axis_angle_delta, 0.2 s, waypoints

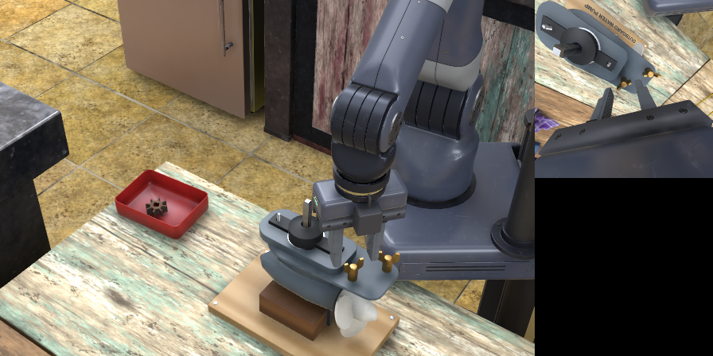R 226 305 1019, -1 0 -100, -98 -21 1, 41. Camera 351 1047 1790, -1 -76 -65, -100 1 0

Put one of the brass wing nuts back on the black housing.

position: 0.0 0.0 -0.4; rotation: -0.01 -0.01 1.00 11.8
